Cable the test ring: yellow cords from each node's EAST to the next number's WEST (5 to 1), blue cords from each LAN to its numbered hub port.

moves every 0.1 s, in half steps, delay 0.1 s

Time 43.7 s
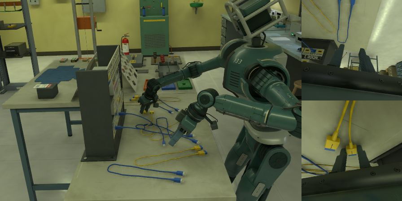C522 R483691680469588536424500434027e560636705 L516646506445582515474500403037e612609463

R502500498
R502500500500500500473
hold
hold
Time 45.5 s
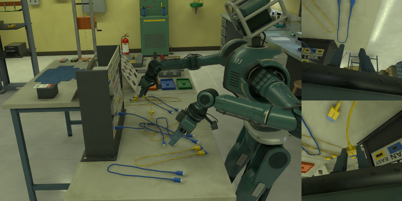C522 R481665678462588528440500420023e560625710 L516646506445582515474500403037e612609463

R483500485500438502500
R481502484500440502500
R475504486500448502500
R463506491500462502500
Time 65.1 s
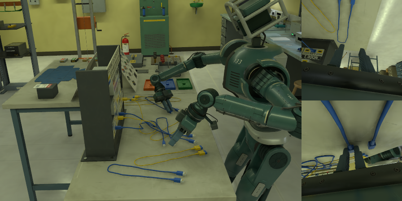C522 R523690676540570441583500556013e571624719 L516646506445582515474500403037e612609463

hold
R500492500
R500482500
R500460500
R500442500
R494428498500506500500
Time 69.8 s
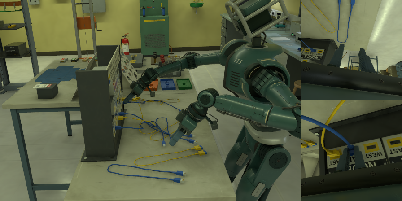C522 R458667661430571500500499400013e556622707 L516646506444582515474500403037e612609463

R474506504
R478506502
hold
R482504503
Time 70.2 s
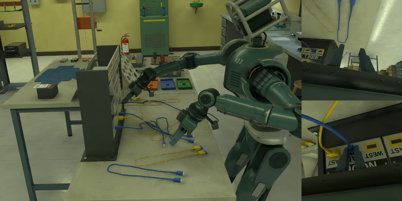C522 R456667661430572500500499400013e555622706 L517645506444582515474500403037e612609463

R490502503
R494502502
R496500502
hold
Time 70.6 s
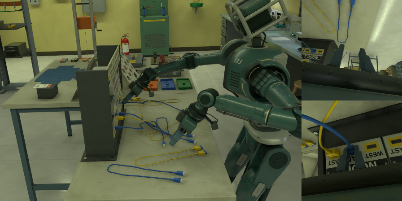C522 R456667661430571500500499400013e555622706 L516646506444582515474500403037e612609463

R494500502
hold
R496500502
R498500502
R500500502500500500512
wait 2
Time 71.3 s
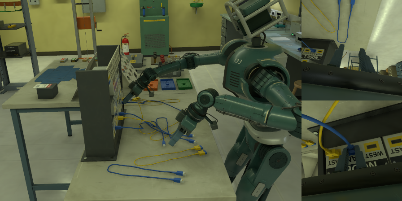C522 R456667661430571500500499400021e555622707 L516646506445582515474500403037e612609463

R502500500
R502498500
R504494500
R512486499
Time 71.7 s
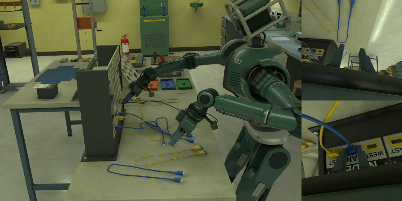C522 R457666661430571500500499400025e555622707 L516646506445582515474500403037e612609463

R530478498
R550474502500502500500
R569478512500504500500e539482539
R576486526500508500510
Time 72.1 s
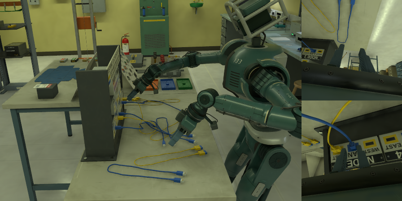C522 R465662662430571501499499400025e559621710 L516646506445582515474500403037e612609463

R566496554500516500500
R549508584500522500500
R527516613500530500500
R514520630500534500500
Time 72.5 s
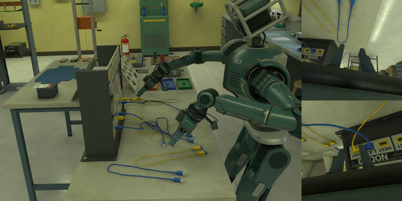C522 R477661676430571510486500401035e570618720 L516646506445582515474500403037e612609463

R507522635500538500500
R507520637502538500500e531486517
R507520637502538500500
R505522633500536500500
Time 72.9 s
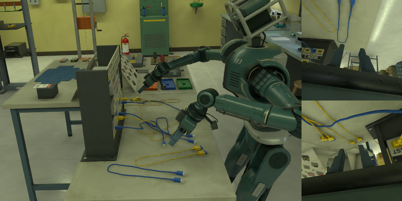C522 R478666704435571528460500408035e578617724 L516646506444582515474500403037e612609463

R504532623500534500500
R499538606502530500500
R490546575502520500500
R486548547500512500500
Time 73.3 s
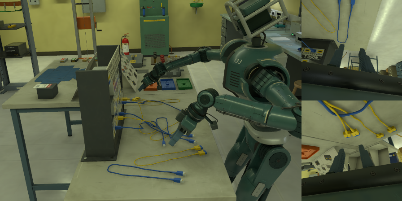C522 R478673729444571543440500420035e580617725 L516646506445582515474500403037e612609463

R486542521500506500500
R489528507
R494512500
hold
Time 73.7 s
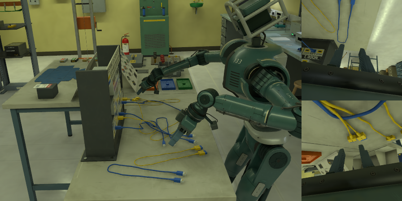C522 R475681733445571545436500423035e577621723 L516646506445582515474500403037e613609463

hold
hold
R500506500498500498478
R498512500496500496500
R496520498495502494500
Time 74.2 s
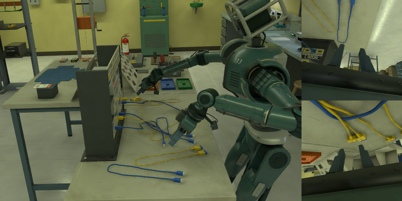C522 R475681733446571545436500423034e576621722 L516646506445582515474500403037e612609463

R496528498493502491500
R496532500493500491500
R496532502495500494500
R498524502e489502493
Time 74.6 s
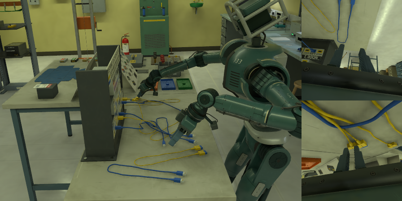C522 R474687733450576542436500423013e573623720 L516646506445582515474500403037e612609463

R498514502
hold
R500504500
R500502500498500500487
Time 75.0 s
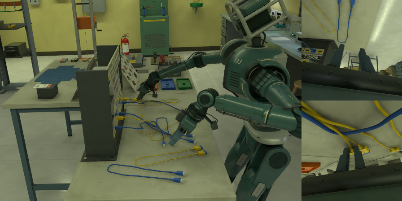C522 R474690733451577541436500423013e572624719 L516646506445582515474500403037e612609463

hold
hold
hold
hold
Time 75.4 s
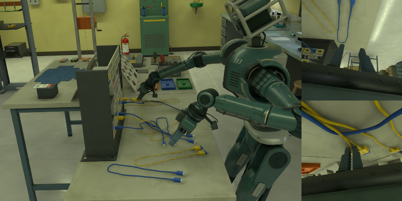C522 R474690733451577540436499423006e572624719 L516646506445582515474500403037e612609463

R500502500
hold
hold
hold
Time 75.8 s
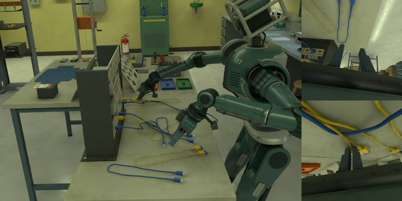C522 R474690733451577540436499423006e572624719 L516646506445582515474500403037e612609463

R505500506
R511498513
R514500519
R513502515500500500510
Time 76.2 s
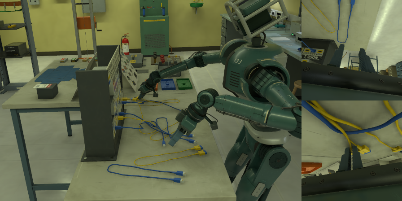C522 R475690735451577540436500423006e573623720 L516646506445582515474500403037e612609463

R509502509500500500508
hold
hold
hold
R500496500
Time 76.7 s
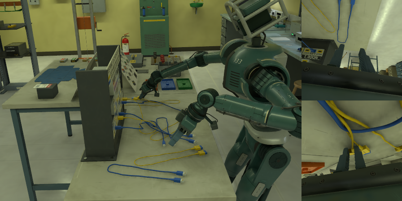C522 R477690737451577540436499423014e575623721 L516646506445582515474500403037e612609463

R500490500500500500521
R500480500
R500472500
R498466500
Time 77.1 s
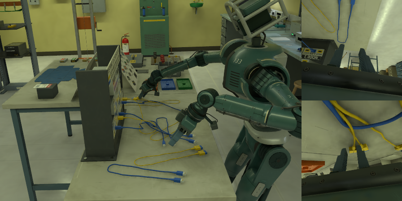C522 R477688737451577540436500423028e575622722 L516646506445582515474500403037e612609463

R500466500
R500474500
R500486500
R500494500
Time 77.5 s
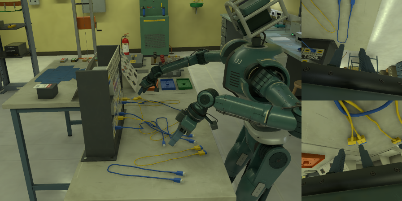C522 R477682737451577540436500423035e576620723 L516646506445582515474500403037e612609463

hold
hold
hold
R496502500502506500493
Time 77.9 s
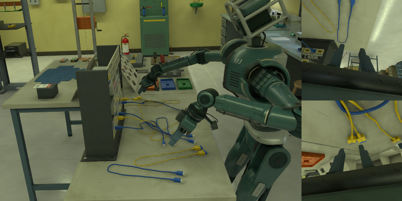C522 R477681737451577540436500423035e576620723 L516646506445582515474500403037e612609463

R494504502502510500500
R490508505500518500500
R485512509500524500500
R485522509502522500500
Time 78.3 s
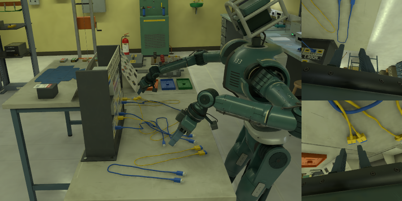C522 R475682737455577545428500430028e574621721 L516646506445582515474500403037e612609463

R487528509502516500500
R491530509
R493528507500502500500
R498522506
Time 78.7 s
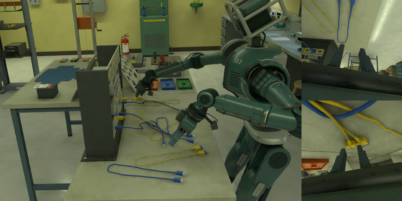C522 R473688739460577550422500437028e567625716 L516646506445582515474500403037e612609463

R498516502
hold
R500516502500500498472
hold
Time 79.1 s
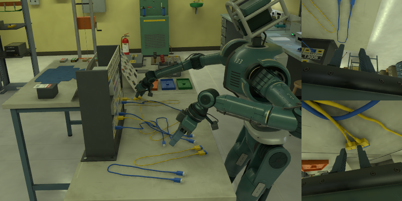C522 R472688740459576550422500437028e567626715 L516646506444582515474500403037e612608463

hold
hold
hold
R500516500
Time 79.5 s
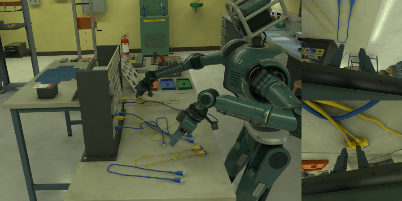C522 R472688740459576551422500438023e567626715 L516646506444582515474500403037e613609463

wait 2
R500516500498500498510
R500516500498500498503
R500518500
R496522498
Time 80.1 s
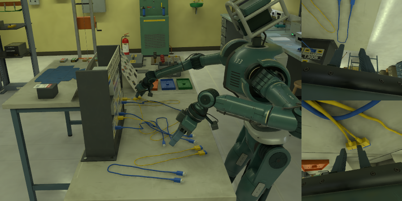C522 R473688740459576551421500438031e567626715 L516646506444582515474500403037e612609463

R502526500
R500530500
R500532500500500496475
hold
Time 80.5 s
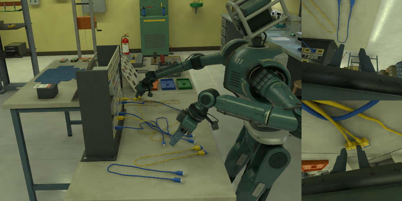C522 R472688740458576551422499438025e567626715 L516646505444582515474500403037e612608463

hold
hold
hold
hold
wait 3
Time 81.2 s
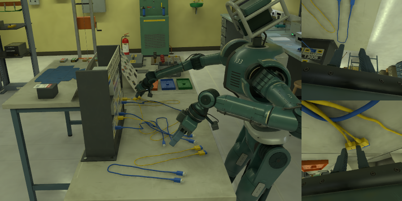C522 R472688740458575551422498438023e567626715 L516646505444582515474500403037e612609463

R502532502498498494512
hold
hold
hold
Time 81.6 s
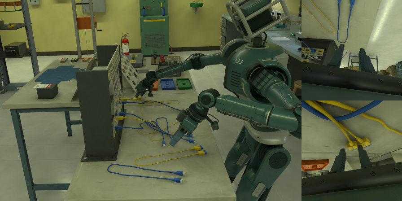C522 R473688740458575551422499438034e567626715 L517646505444582515474500403037e612609463

R496530496
R496524496
R499514492
R503500486e500490504
R508486479e505482510
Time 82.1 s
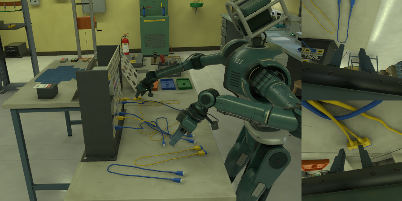C522 R473688740459575551422499438034e567626716 L516646506444582515474500403037e612609463

R512474477
R513472483
R511482487
R507492493
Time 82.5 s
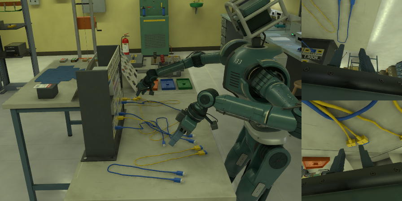C522 R475684736459576551422500437035e569623718 L516646506445582515474500403037e612609463

R502496496
hold
hold
hold
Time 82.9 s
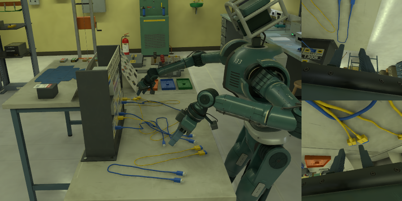C522 R476683735460576551422500437035e570622719 L516646506445582515474500403037e612609463

R500506500500500500478
R500510498
R500516498498500498500
R500522498
R500526498
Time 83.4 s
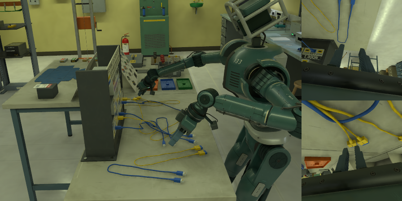C522 R476684735460577550422500437013e570623718 L516646506445582515474500403037e612609463

R498526500
R498520502
R498514502
hold
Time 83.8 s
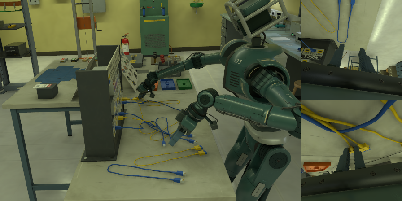C522 R476689735460577550422500437013e569625717 L516646506445582515474500403037e612609463

hold
hold
R500504502498498500487
hold
hold
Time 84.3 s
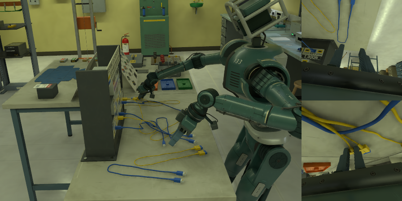C522 R475690735460577550422500437012e569625717 L516646506444582515474500403037e612609463

R500502500
hold
hold
R504500502
R509498507
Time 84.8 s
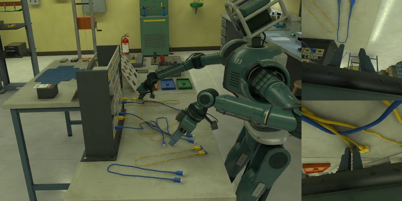C522 R475690735460577549423500437006e569625717 L516646506445582515474500403037e612609463

R511498509
R511500509500500500510
R507502507500502500508
hold
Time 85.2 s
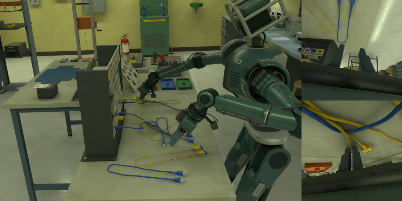C522 R478690737460577549423500437008e571624719 L516646506445582515474500403037e612609463

hold
hold
R500496500
R500490500500498500521
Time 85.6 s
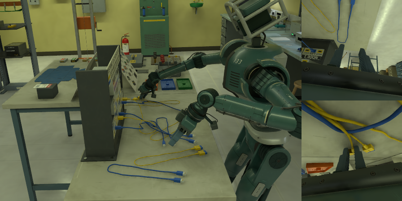C522 R478690737460577549422500437014e571624719 L516646506445582515474500403037e612609463

R500478500
R500470498500500500500
R498466498
R500470500
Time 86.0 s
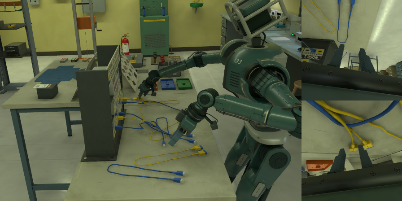C522 R478686737460577549422500437035e572623720 L516646506445582515474500403037e612609463

R500476500
R500484500
hold
hold
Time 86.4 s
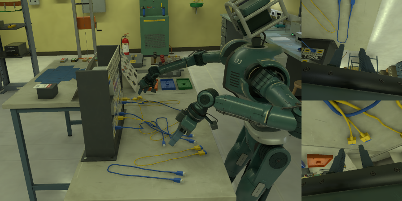C522 R478681737460577549422500437035e573621720 L516646506445582515474500403037e612609463

hold
R496504504500506500497
R491508507502512500500
R485518513502514500500
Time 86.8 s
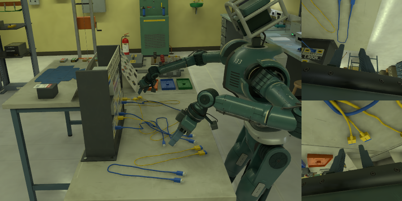C522 R478681737461577550421500438033e572621720 L516646506445582515474500403037e612609463

R484528519500516500500
R489534515500512500500
R493534511
R496526506
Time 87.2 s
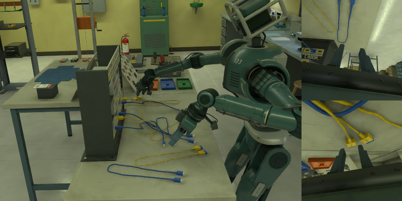C522 R475687740466577554415500447032e566625715 L516646506445582515474500403037e612609463

R498514504
R498516502
R500516502500500498468
hold
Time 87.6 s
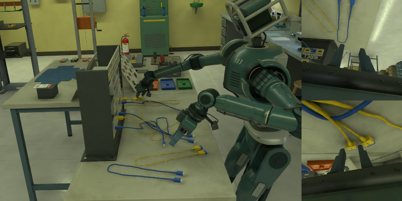C522 R474688741466577554415499447032e565626714 L516646506444582515474500403037e612609463

R502516500
hold
hold
hold
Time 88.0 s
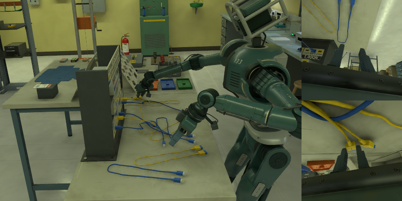C522 R474689741466576555415500447023e565626714 L516646506444582515474500403037e612609463

R500512498498498498510
R500512498498498498503
hold
R498504498502500500500
